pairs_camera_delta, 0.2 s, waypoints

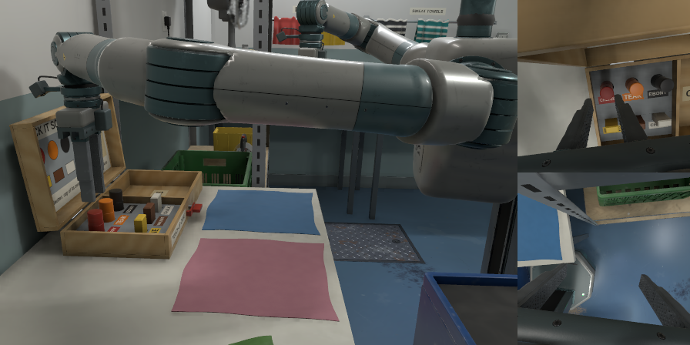R 144 -193 1283, -1 95 31, 27 -29 92, 128. L -321 36 852, 0 95 30, 2 -30 95, 39. Base. Camera 426, 1 -95 -31

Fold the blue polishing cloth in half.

R: position x=+7 y=-2 z=-2 rotation rx=+0.1 ry=-0.1 rz=+0.3 | L: position x=+6 y=-5 z=-3 rotation rx=+0.1 ry=-0.2 rz=+0.4 | base forward=-81 left=-17 turn_left=+4.5
